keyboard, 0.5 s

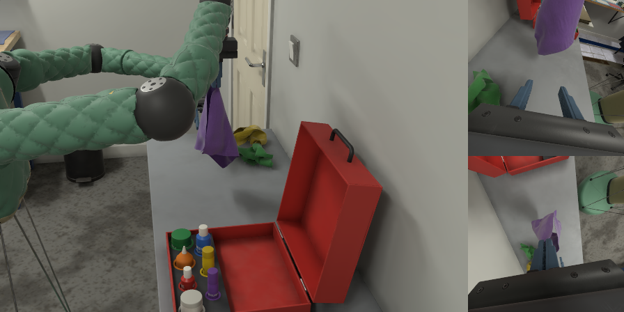R -46 469 1395, 0 100 -1, -99 0 -17, 2. L -83 691 1618, 14 58 -81, -99 0 -17, 52. Base. Camera 831, 0 45 90, 100 -1 0

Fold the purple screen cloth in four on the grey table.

R> z3
